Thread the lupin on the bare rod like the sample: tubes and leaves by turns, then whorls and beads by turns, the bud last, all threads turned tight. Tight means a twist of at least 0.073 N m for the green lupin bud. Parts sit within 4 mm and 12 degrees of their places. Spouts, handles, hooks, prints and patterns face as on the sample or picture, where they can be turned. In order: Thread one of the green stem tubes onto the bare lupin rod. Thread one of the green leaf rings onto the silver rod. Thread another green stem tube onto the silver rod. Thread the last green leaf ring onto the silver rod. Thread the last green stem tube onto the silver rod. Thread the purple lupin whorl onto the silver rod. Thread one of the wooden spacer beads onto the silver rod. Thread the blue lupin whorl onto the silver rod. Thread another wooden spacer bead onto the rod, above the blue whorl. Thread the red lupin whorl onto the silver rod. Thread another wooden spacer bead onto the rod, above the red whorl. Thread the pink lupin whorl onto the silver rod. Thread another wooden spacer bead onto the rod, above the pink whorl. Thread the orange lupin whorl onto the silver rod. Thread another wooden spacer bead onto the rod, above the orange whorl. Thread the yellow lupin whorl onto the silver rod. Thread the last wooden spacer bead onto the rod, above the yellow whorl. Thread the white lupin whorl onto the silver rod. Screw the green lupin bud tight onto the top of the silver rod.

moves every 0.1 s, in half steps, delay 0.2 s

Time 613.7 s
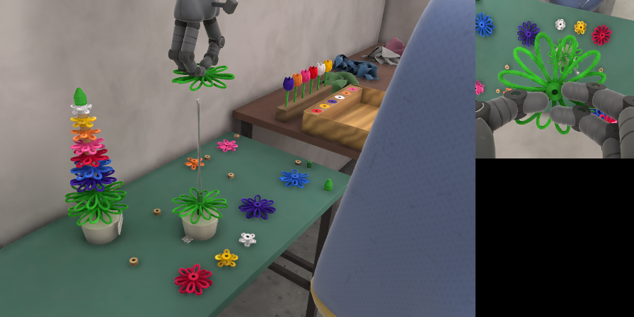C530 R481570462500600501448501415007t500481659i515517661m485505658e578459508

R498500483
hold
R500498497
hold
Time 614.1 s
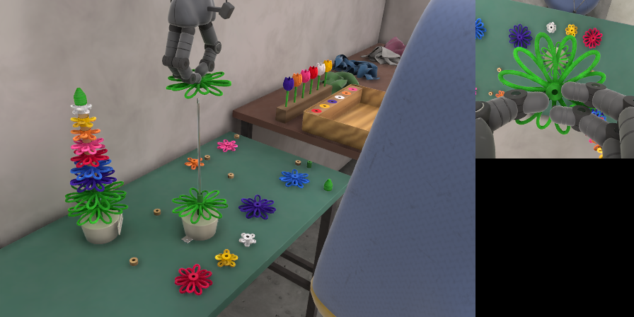C530 R479571455500600500448500415007t500481659i515517661m485505658e573459506

R498500496
R496508495
R496518495
R496520495
R498518496
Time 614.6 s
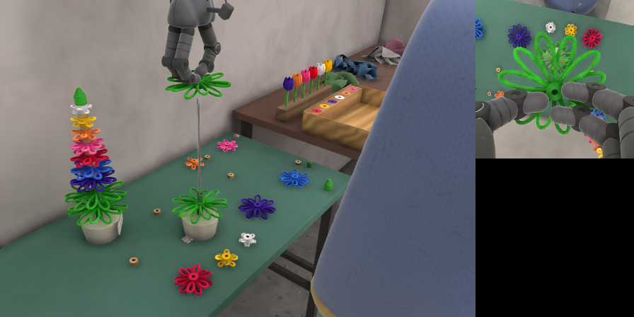C530 R479572455500600500448500415007t500481659i515517661m485505658e572460506

R500514497
R500512497
R500510497t500505498i500492496
R500508497e499504502
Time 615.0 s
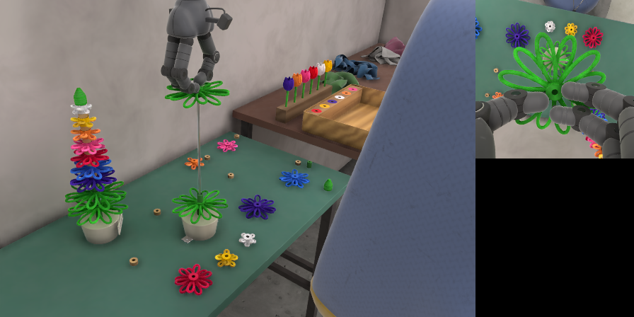C530 R478576455500600500448500415007t500481659i515517661m485505658e571462507

R501504496
R501500496t500506498i500491496m500499500
hold
hold
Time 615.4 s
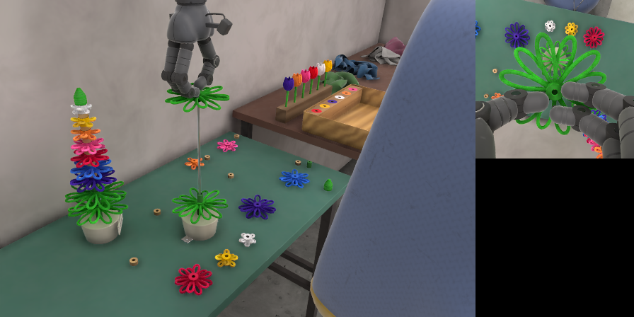C530 R479578455500600500448500415007t500482659i515517661m485505658e570463507

R500510497
R501524498502498501500
R502542497501494508500
R502554497504492518500
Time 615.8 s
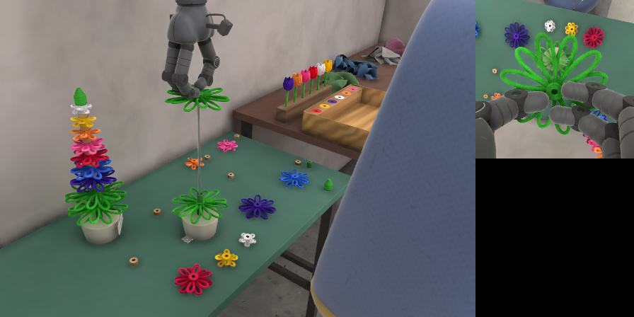C530 R479579455500600500448500415006t500482660i515517661m485504658e570464508

R504560498505492526500e527540544
R504560498504494534500e536544548
R505560496505494536500e538554552
R504566495504492534500e533564553
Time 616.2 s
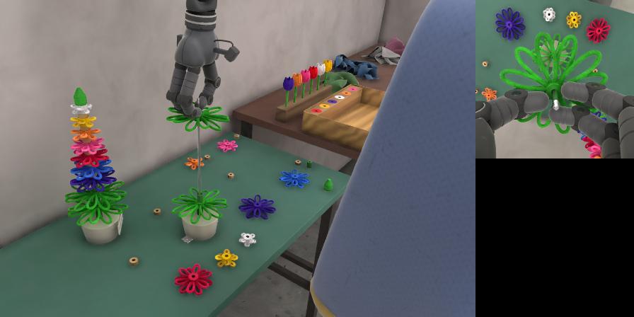C530 R479591455488599502453496412006t500482660i515517661m485504658e572470514

R502578497501490521500e511572544
R500590497501490508500e488574536
R500596497500490503500e477576530
R500596497500488500500e478580529
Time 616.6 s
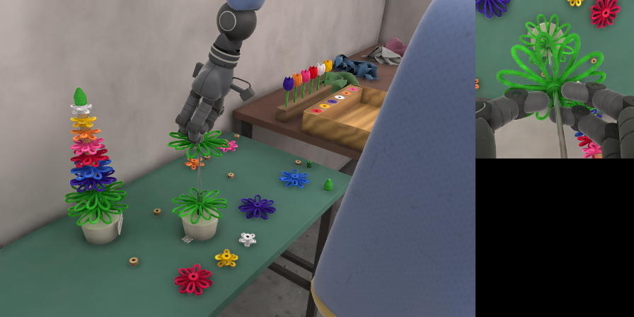C530 R479606455467594502460488409006t500482660i515517661m485504658e576483523

R500588497500488500500e483576525
R500580497500490500500e485566519
R500556497
R500534497502496501500
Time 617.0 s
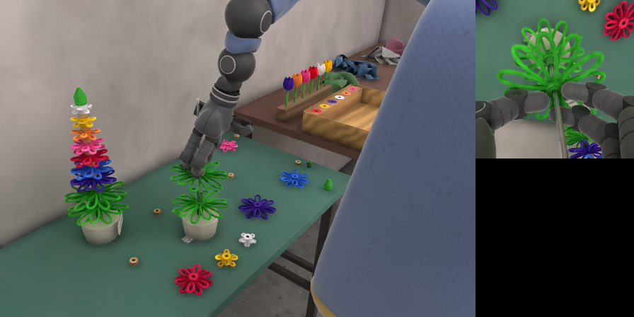C530 R479627455466594500467488406006t500482660i515517661m485504658e570499529

R501514496
hold
hold
hold
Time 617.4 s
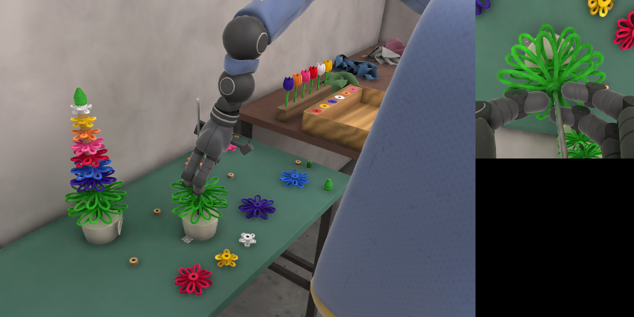C530 R479636455466594499471488405006t500482660i515517661m485504658e568506530

hold
R500496497t500503498i500495498
R500494497t500500499i500499500
R500488497t500498500i500502500m500502500
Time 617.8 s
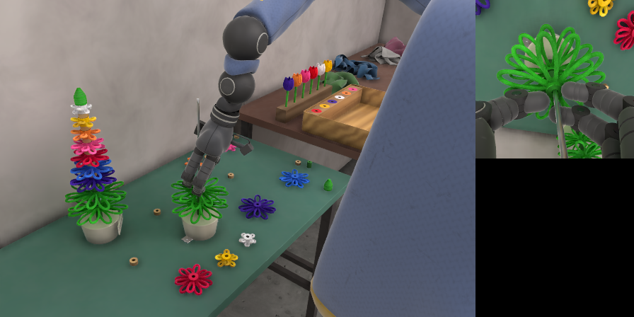C530 R479636455466594499471488405006t500482660i515517661m485504658e568506530

R501486498t500497500i500503500m500503500
R501486498t500495500i500505499m500507500
R498486499t500493499i500508499m500517501
Rt500496499i500505499m500515502
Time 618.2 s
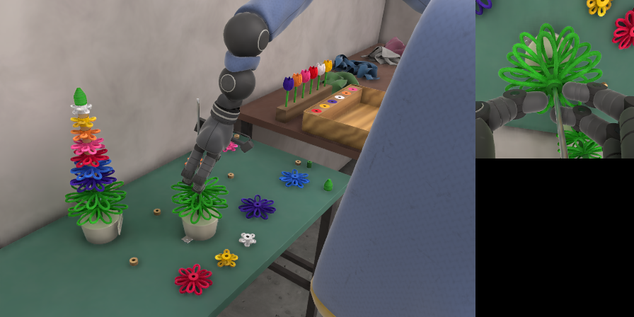C530 R479634455466594499471488405010t500480660i515519661m485506658e569504530

Ri500502500m500511502
Rm500505501
hold
hold
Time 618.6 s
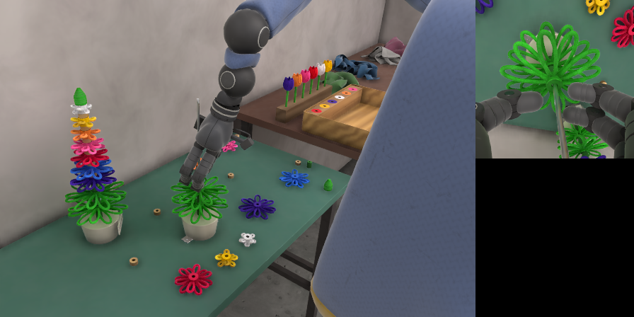C530 R479633455466594499471488405025t500475659i515524660m485522660e569504530

R510494493t500502500
R526488490i500498500m500499501
R548482487500504500500e530484508
R568478487500510497500m500499500e535474504
R578478500499520494500e537468501
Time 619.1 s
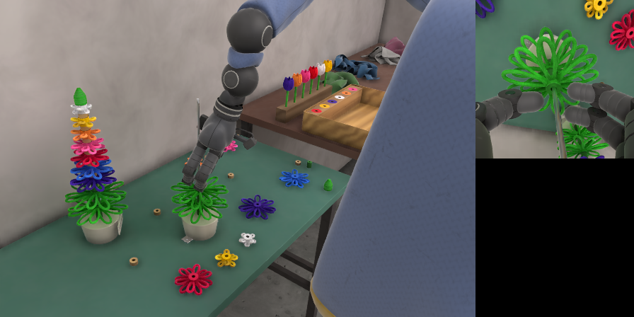C530 R481632454466594499471488405024t500476659i515523660m485523660e570503530

R581482517500530490500
R577486534500536487500
R573494543497538488500
R568496552497538488500e561486512
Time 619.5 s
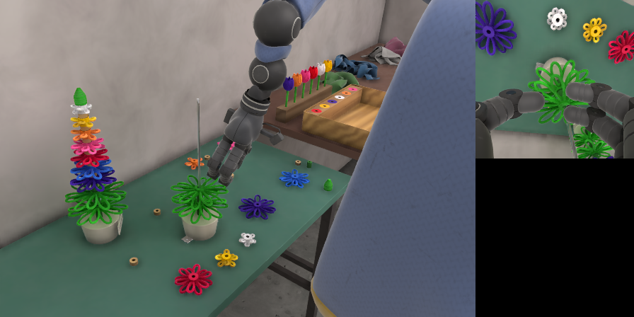C530 R498628455469595503457489410023t500477659i515522660m485522660e578495530

R567500557497536488500e563488510
R563500559497536488500e569494512
R561502562497538488500
R558504562496538489500
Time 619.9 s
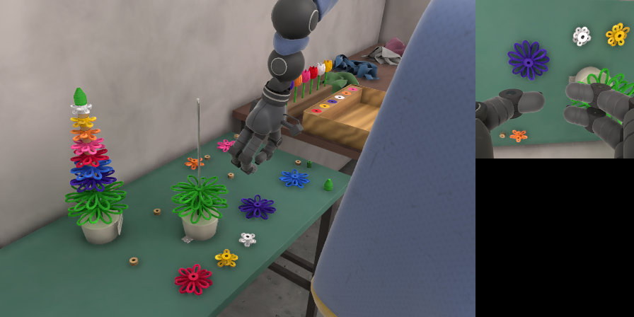C530 R513628467479597508433491426023t500477659i515522660m485522660e591492533

R557506564496536489500e579514518
R557508567495536491500e581512512
R556510566495536491500
R554512564495536491500
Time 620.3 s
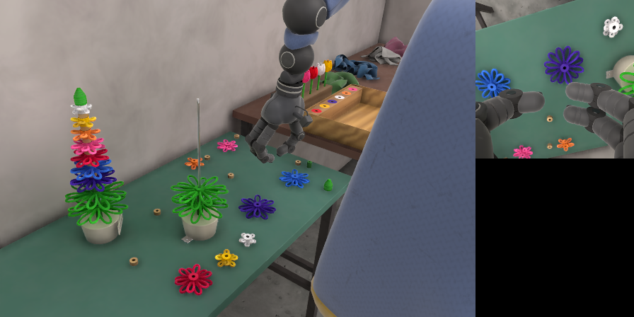C530 R527629482488599508415494448023t500477659i515522660m485522660e608494537

R553514566493536492500
R552518567492536494500e584528506
R552522567492538494500
R546526568496538495500
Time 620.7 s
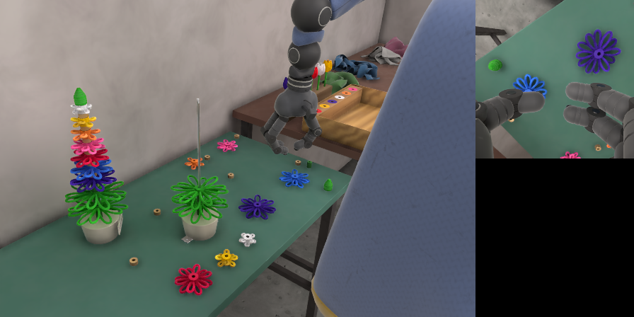C530 R539632497496600505404497474023t500477659i515522660m485522660e626499539

R544534567498536496500e577570511
R543538569500536497500e575576510
R542542567501538498500e565558504
R537542566503538500500e551540499
